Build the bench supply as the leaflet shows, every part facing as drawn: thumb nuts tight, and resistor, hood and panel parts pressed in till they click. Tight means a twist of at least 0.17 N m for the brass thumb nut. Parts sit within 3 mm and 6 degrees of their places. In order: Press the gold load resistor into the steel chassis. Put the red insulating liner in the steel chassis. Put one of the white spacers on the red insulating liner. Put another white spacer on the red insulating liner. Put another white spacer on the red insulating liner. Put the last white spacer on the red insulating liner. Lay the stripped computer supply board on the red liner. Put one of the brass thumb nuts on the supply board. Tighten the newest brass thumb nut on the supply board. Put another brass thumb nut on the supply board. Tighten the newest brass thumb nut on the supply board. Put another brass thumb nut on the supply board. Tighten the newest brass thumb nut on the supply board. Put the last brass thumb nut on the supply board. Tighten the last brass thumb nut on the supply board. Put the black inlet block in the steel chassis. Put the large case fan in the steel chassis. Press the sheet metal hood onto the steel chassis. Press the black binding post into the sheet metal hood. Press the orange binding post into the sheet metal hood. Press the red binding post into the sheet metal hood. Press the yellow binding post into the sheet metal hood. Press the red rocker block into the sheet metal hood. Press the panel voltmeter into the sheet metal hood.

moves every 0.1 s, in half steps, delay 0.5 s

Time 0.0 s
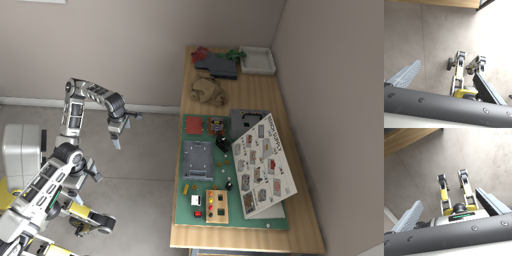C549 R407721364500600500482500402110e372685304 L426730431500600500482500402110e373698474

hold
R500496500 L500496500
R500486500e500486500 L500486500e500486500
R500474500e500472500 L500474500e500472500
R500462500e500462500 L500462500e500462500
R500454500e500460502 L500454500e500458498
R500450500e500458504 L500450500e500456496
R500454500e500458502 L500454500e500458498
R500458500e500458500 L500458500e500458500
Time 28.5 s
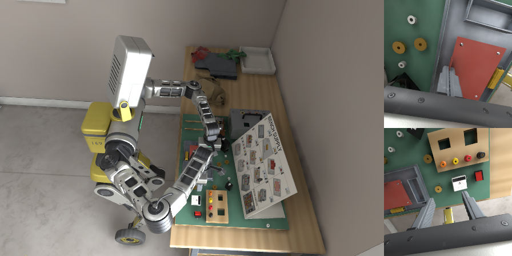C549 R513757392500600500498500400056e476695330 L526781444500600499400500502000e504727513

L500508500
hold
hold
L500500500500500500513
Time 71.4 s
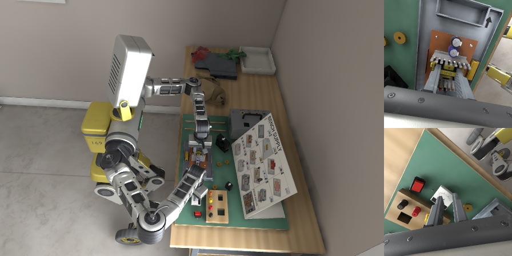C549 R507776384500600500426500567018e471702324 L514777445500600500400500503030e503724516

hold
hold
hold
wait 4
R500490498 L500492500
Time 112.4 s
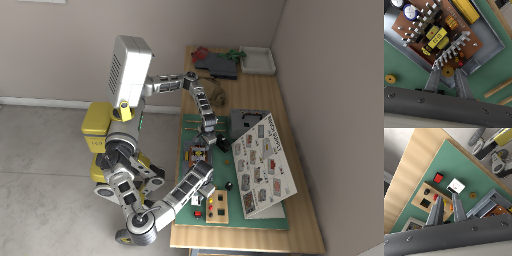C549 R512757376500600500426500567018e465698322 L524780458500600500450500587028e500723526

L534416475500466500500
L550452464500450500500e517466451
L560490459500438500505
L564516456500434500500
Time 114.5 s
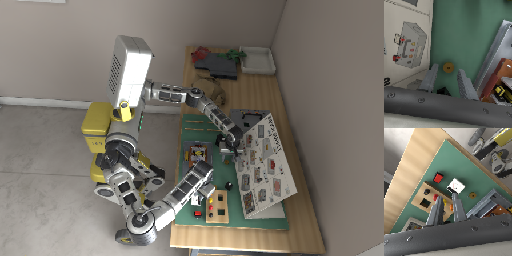C549 R512757376500600500426500567018e465698322 L553781439500600500400500503040e506723494

L500504500500500500460
hold
hold
hold
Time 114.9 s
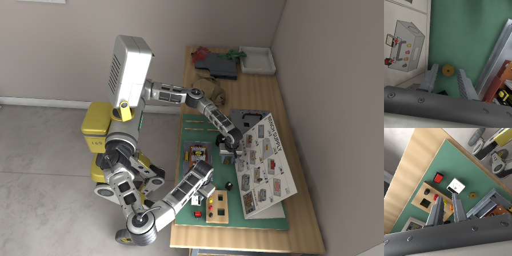C549 R512757376500600500426500567018e465698322 L553785439500600500400500503040e506724493

L500498500
L500486500
L498468502498498500500
L489440505500494500500
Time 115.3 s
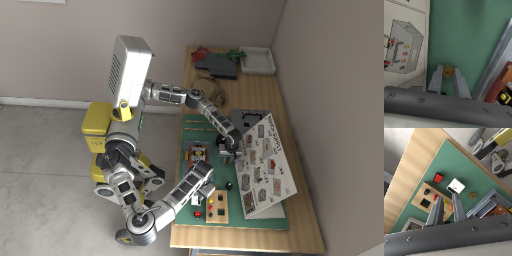C549 R512757376500600500426500567018e465698322 L553786439500600500400500503021e506724493

L477418512500486500500
L450416521500474502500
L427426531500462502500e497464572
L412444540500454502500e493470580
L401458545500448502500
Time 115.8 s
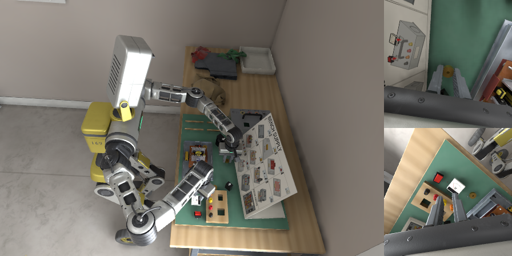C549 R512757376500600500426500567018e465698322 L552779439500600500400500500021e506721495

L395468546500446502500
L395474546502444502500
L402492541502448504500
L412512538500454504500
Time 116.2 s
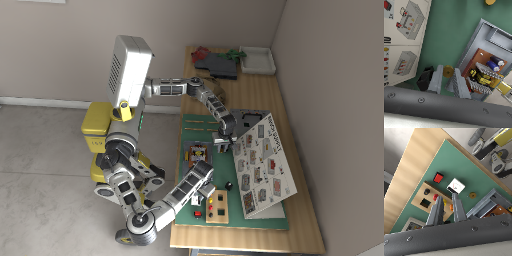C549 R512757376500600500426500567018e465697322 L538763445501600499403501475021e505714510

L435538528500466502500
L460558516500478502500
L479570506e493532513
L492570503500496500500e496526504
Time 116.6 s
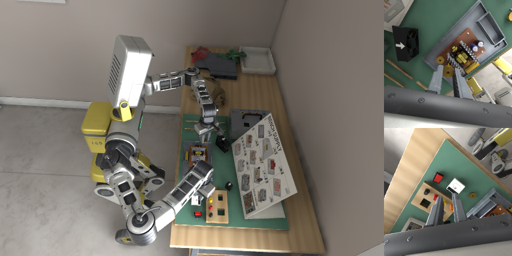C549 R512757376500600500426500567018e465698322 L516758454501600500420501440021e501712525

L498556502500498500500e496526502
L498540500e498518498
L500520500e498512500
Le500502498
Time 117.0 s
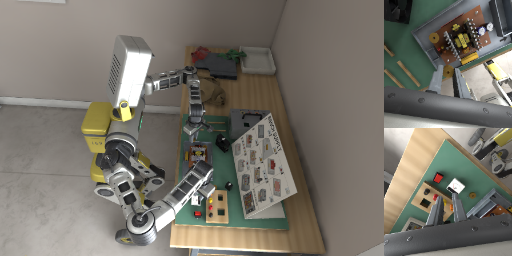C549 R512757376500600500426500567018e465698322 L506769459500600500432499426021e498718530

hold
L500500500
hold
L500502500
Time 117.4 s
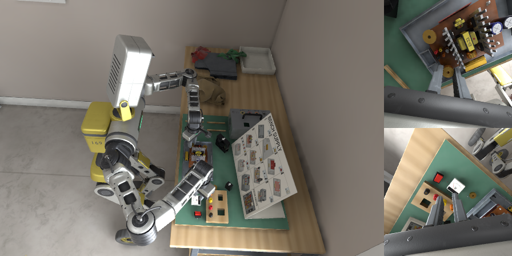C549 R512757376500600500426500567018e465697322 L506778459500600500433499426021e498722531

L500504500
L500508500
L500508500
L500508500
L500508500
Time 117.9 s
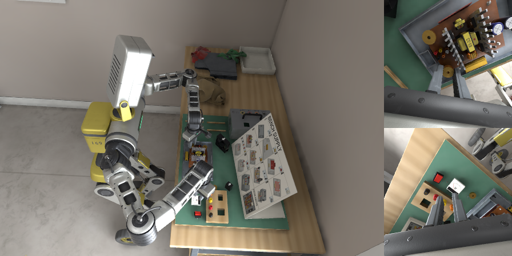C549 R512757376500600500426500567018e465697322 L506778459500600499433499426021e498722531

L500508500
L500500500
hold
hold
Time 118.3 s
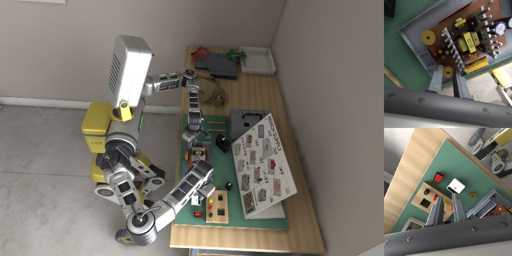C549 R512757376500600500426500567018e465697322 L506780459500600500433499426021e498723531

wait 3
L500500500500506500505
L500500500500540500500
L500500500500578500500
L500500500500596500500
L500500500500600500500
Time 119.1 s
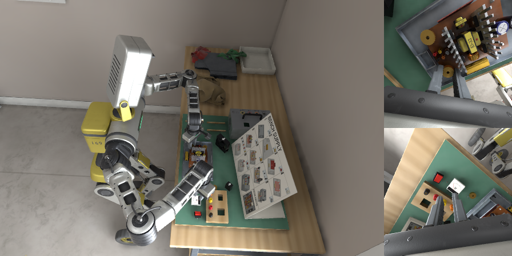C549 R512757376500600500426500567018e465697322 L506780459500600500433499426021e498723531

L500500500500600500500
L500500500500600500500e502488500
L500500500500600500500
L500500500500584500510
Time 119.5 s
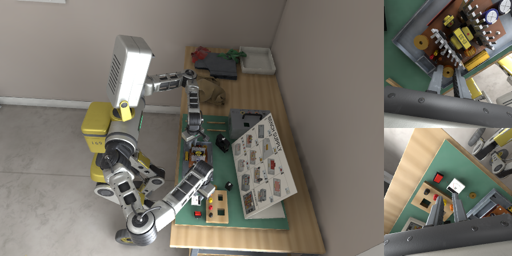C549 R512757376500600500426500567018e465697322 L506780459500600500410499456021e498722531

L500500500500508500507
L500500500500428500500
L500500500500388500500e500502498
L500500500500380500500
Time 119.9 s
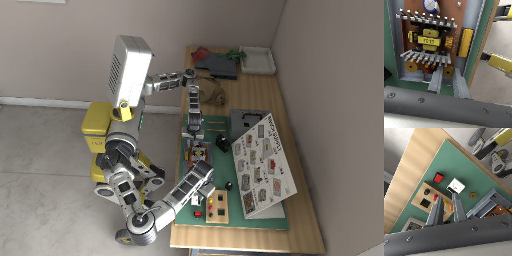C549 R512757376500600500426500567018e465698322 L506780459499600500404499529021e498721530

L500500500500380500500
L500500500500380500500
L500500500500380500500
L502500500500396500489
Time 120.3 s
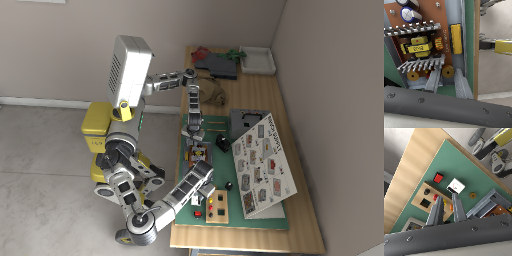C549 R512757376500600500426500567018e465698322 L506780459499600500402499518028e498721531

L500500500500478500500
L500500500500568500500e502486496
L500500500500612500500
L500500500500620500494
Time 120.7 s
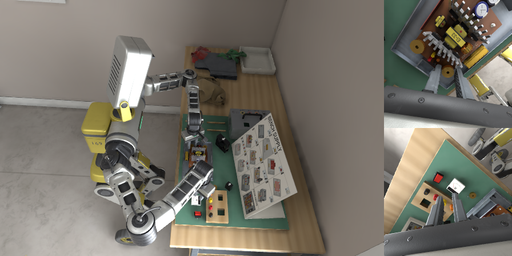C549 R512757376500600500426500567018e464698322 L506780459500600500424500435028e498724531

L500500500500620500500
L500500500500620500500
L500500500500620500500e502488498
L500500500500604500510
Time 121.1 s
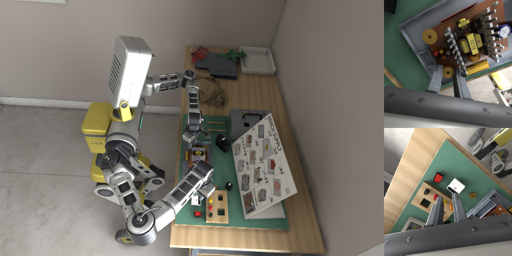C549 R512757376500600500426500567018e465697322 L506780459500600500422500438022e498722531

L502500500500522500507
L502500500500432500500
L500500502500388500500
L498500500500380500500e500502500
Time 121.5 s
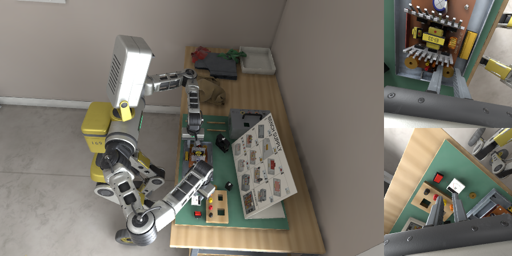C549 R512757376500600500426500567018e465697322 L506780459499600500402499522022e498721530

L500500500500380500500
L500500500500380500500
L500500500500380500500
L500500500500396500488
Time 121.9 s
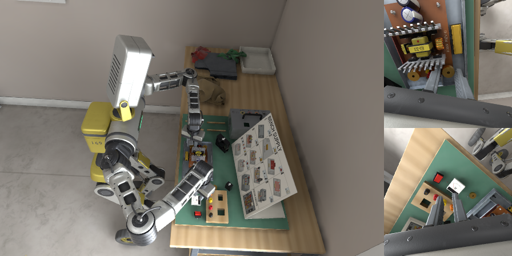C549 R512757376500600500426500567018e465697322 L506780459499600500402499518029e498722531

L500500500500478500500
L500500500500568500500
L500500500502612500500e502488500
L500500500502620500493
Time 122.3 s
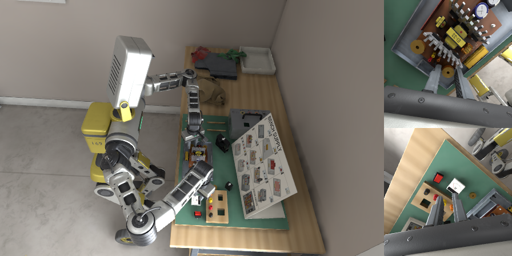C549 R512757376500600500426500567018e464698322 L506780459500600499424500435029e498723531

L500500500500620500504
L500500502500620500500e502486500
L500500502500620500500
L500500502500604500510
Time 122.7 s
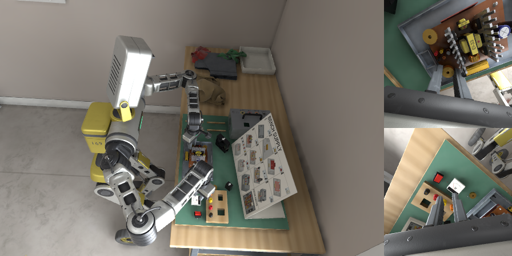C549 R512757376500600500426500567018e465698322 L506780459500600499422500438023e498723531

L502500500500522500506
L500500498500432500500
L500500498502388500500e500506500
L500500500500380500500
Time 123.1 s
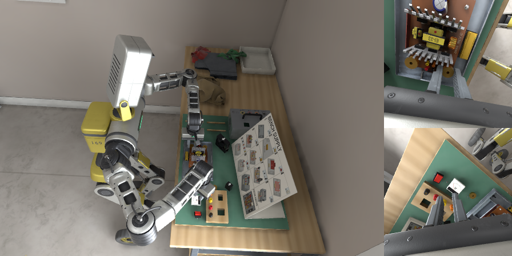C549 R512757376500600500426500567018e465698322 L506780459500600500402500522022e498720531

L500500500500380500500
L500500502500380500500e498508502
L500500500500380500500
L500500500500396500489
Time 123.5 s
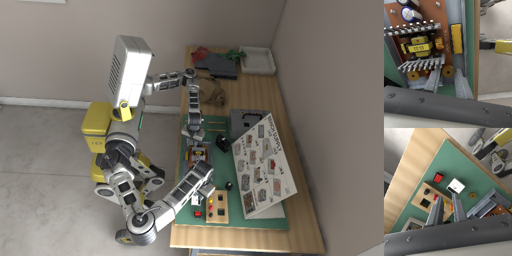C549 R512757376500600500426500567018e465697322 L506780459499600500402499518028e498721530

L500500500500478500500
L500500500500568500500
L500500500500612500500e502486498
L500500500500620500500
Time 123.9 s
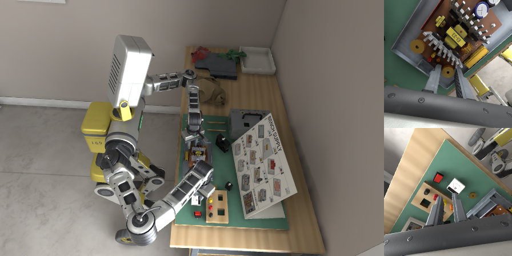C549 R512757376500600500426500567018e465697322 L506780459500600500424500435028e498723531

L500500500500620500493
L500500500500620500504
L500500500500622500500e502488498
L500500500500606500510
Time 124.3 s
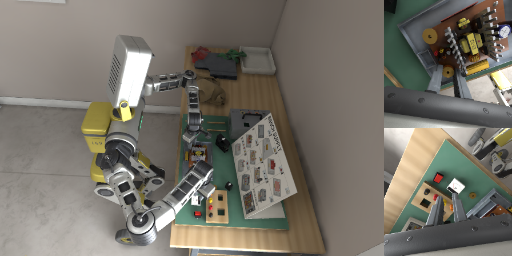C549 R512757376500600500426500567018e465697322 L506780459500600500422499437023e498723531

L500500500500522500506
L502500498500432500500
L502500500500388500500e500504498
L500500500500380500500
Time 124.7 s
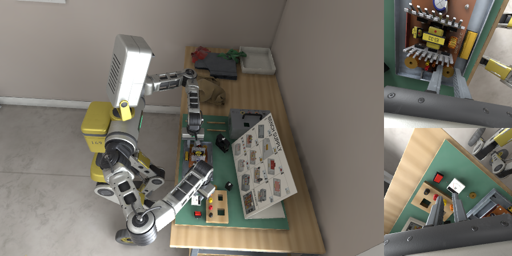C549 R512757376500600500426500567018e465697322 L506780459499600500402500521023e498721530

L500500500500378500500
L500500500500378500500
L500500500500380500500
L500500500500396500488e500502498
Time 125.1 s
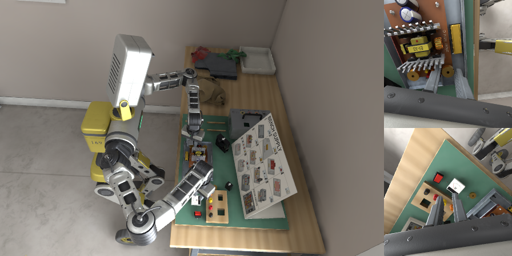C549 R512757376500600500426500567018e465697322 L506780459499600500402499518029e498721530

L500500500500474500500
L500500500500560500500
L500500500500604500500
L500500502500612500500
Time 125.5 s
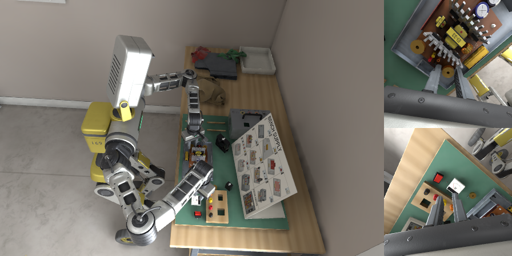C549 R512757376500600500426500567018e465697322 L506780459500600500424500434029e498724531

L500500502500612500500
L500500502500610500500
L500500502500610500500e502484496
L502500502500604500500
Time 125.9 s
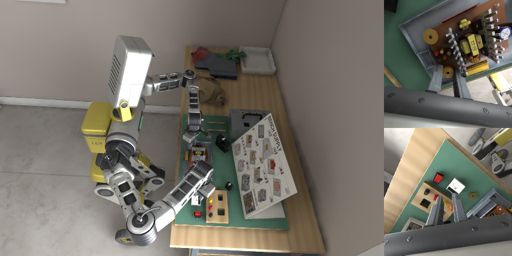C549 R512757376500600500426500567018e465698322 L506780459500600500424500435021e498723531

L502500502502566500500
L502500502502524500500
hold
hold
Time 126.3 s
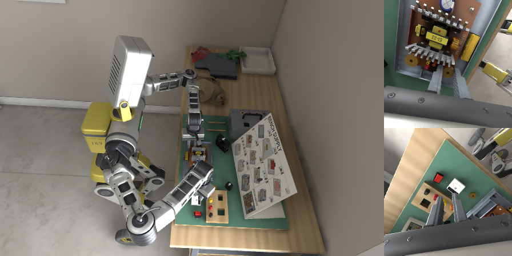C549 R512757376500600500426500567018e465697322 L506780459500600500401500511021e498721530

L502500502500454500510
L502500502500408500507
L502500502500388500500
L500500500500386500500
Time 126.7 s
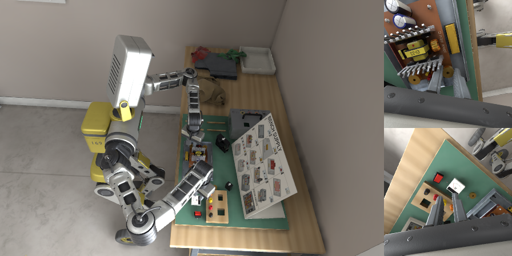C549 R512757376500600500426500567018e465697322 L506780459499600500413499549021e498720530

L500500500500388500500e500502498
L500500500500390500500
L500498500500390500500
L500500500500404500489
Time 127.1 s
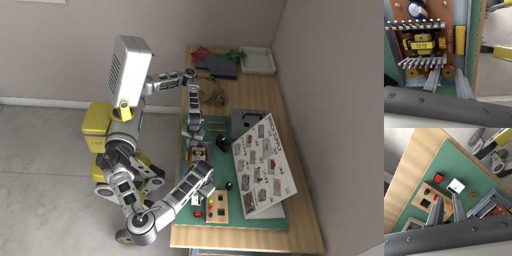C549 R512757376500600500426500567018e465697322 L506780459499600500400499509028e498722531

L500500498500484500500
L500500500500570500500
L500500500500612500500
L500500500500620500500e502486498
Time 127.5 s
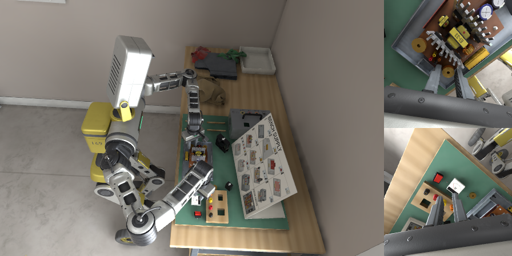C549 R512757376500600500426500567018e464698322 L506780459500600499426499432028e498723531

L500500500500620500495
L500500500500620500500
L500500500500620498500
L500500500500604498510
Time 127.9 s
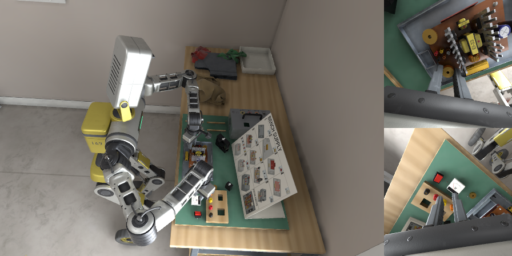C549 R512757376500600500426500567018e464698322 L506780459500600499422499437022e498723531

L500500500500522500507e502490496
L500500500500434500500
L500500500500388500500
L500500500500380500500
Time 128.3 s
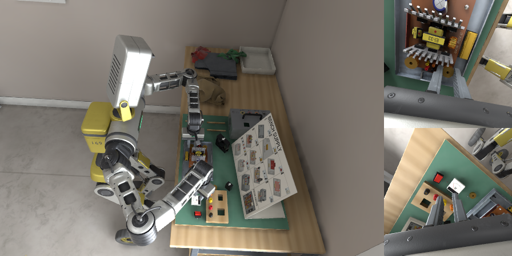C549 R512757376500600500426500567018e465697322 L506780459499600500402499521022e498721531

L502500500500380500500
L500500500500380500500
L500500500500378500500e498508502
L500500500500396500488
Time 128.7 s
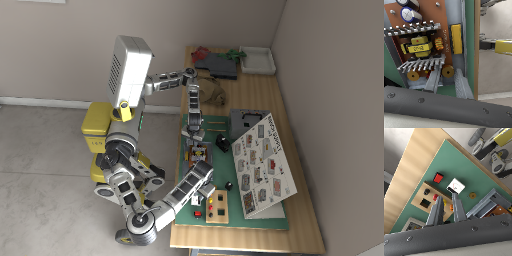C549 R512757376500600500426500567018e465698322 L506780459500600500402500518029e498721531

L500502500500478500500
L500502500500568500500
L500502500500612500500
L500502500500622500494e502486502
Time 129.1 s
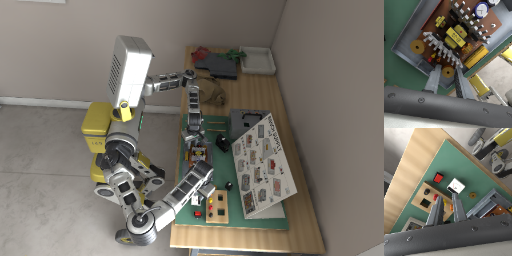C549 R512757376500600500426500567018e465698322 L506780459500600500424500435029e498723531

L500502502500622500500
L500502502500622500500
L500502502502620500500
L500502502502604500510
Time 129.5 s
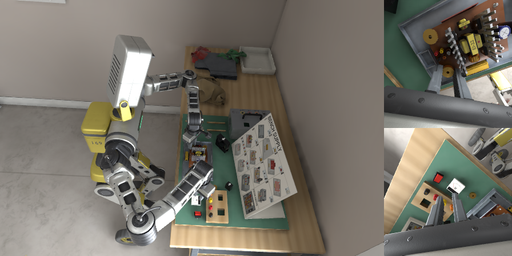C549 R512757376500600500426500567018e465697322 L506780459500600500422500437022e498723531

L502502502500522500506e500494498
L502502500500432500500
L502500500500388500500
L500500500500380500500
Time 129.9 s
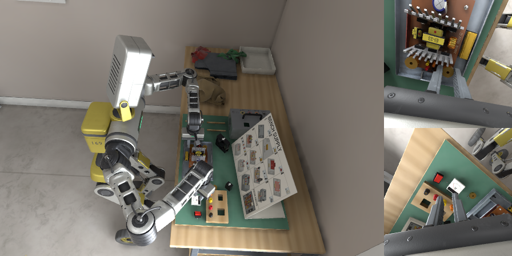C549 R512757376500600500426500567018e465697322 L506780459500600499402500522022e498721531

L500498500500378500500e500502500
L498500500500378500500
L500500500500380500500
L500500500500396500489
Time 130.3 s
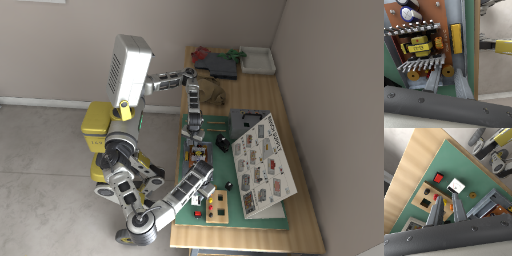C549 R512757376500600500426500567018e465697322 L506780459500600500402500518028e498721531

L500500500500478500500
L500500500500568500500
L500500500500612500500
L500500500500620500493e502486498
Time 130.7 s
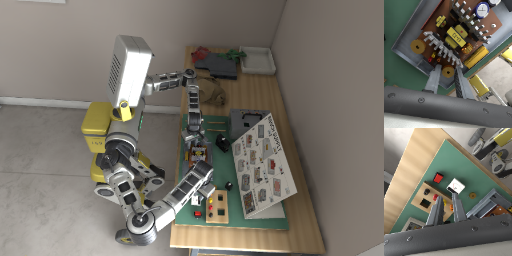C549 R512757376500600500426500567018e465697322 L506780459500600500425500434028e498723531

L500500500500622500504
L500500500500622500500
L500500500500620500500
L500500500500604500510
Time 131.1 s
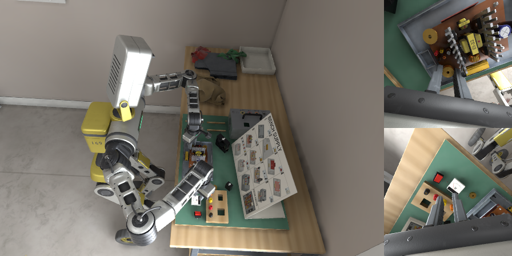C549 R512757376500600500426500567018e465697322 L506780459500600499422500437023e498723531

L500500500500522500506e502490496
L500500498500432500500
L500500500500388500500
L500500500500380500500
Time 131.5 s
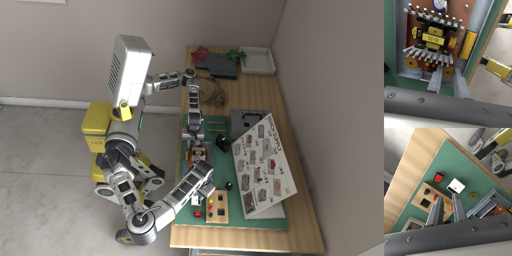C549 R512757376500600500426500567018e465697322 L506780459500600500402500522023e498721531

L500500500500380500500
L500500500500380500500
L500500500500378500500e500504498
L500500500500396500489
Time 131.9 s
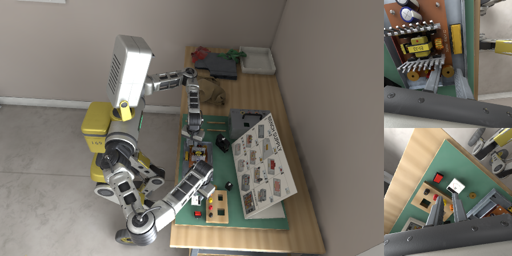C549 R512757376500600500426500567018e465697322 L506780459499600500402500518029e498721531

L500500500500480500500
L500500500500568500500
L500500500500612500500
L500500500500620500500
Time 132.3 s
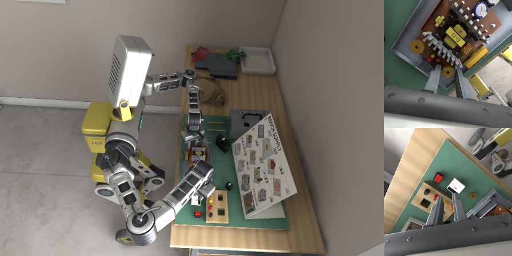C549 R512757376500600500426500567018e465698322 L506780459500600499424500435029e498723531

L500500500500620500493e502484498
L500500500500620500504
L500500500500620500500
L500500500502604500510
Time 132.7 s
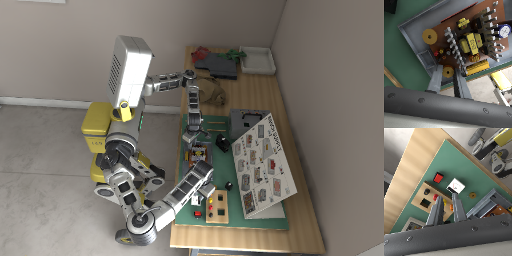C549 R512757376500600500426500567018e465698322 L506780459500600500422500437023e498723531

L502500500502526500506
L502500500500440500500
L500500500498398500500e498502504
L500500500500388500500
